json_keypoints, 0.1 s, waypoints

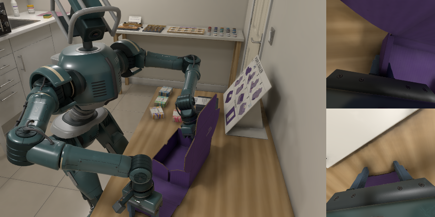R 510 -314 12, 0 1 -100, -100 -5 0, 71. L 506 95 19, 33 1 -94, 5 -100 1, 9. Base. Camera 822 -729 706, -44 74 -50, 85 52 1
{"right": {"points": [509.5, -314.6, 132.1, 555.1, -311.7, 12.2, 464.4, -316.1, 12.0]}, "left": {"points": [465.7, 94.7, 131.9, 506.6, 80.9, 18.9, 505.1, 109.9, 18.6]}, "base": [0.0, 0.0, 0.000]}

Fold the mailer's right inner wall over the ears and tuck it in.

{"right": {"points": [507.9, -306.7, 129.2, 553.7, -304.7, 9.4, 463.3, -305.2, 8.9]}, "left": {"points": [467.0, 97.3, 115.3, 509.1, 87.7, 2.9, 508.1, 107.7, 2.6]}}
